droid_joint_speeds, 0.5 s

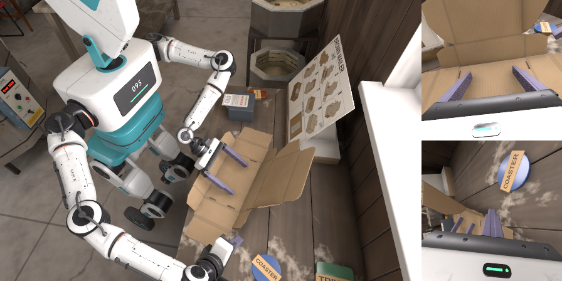R joints 80 39 -88 43 134 -74 3, 628 -244 805, 13 70 -70, -12 -69 -71, 0. L joints 90 4 -117 104 30 -84 118, 532 -21 779, 81 0 -58, 0 -100 0, 120. Torso joints 249. Base. Camera 716 -472 1634, -33 52 -79, 89 45 -7

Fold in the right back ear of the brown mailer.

[0.01, 0.02, -0.03, 0.03, 0.02, 0.02, 0.00, 1.00, 0.37, 0.19, 0.20, 0.22, 0.59, 0.13, -0.62, 0.38, 0.001, 0.000, 0.000, 0.000]
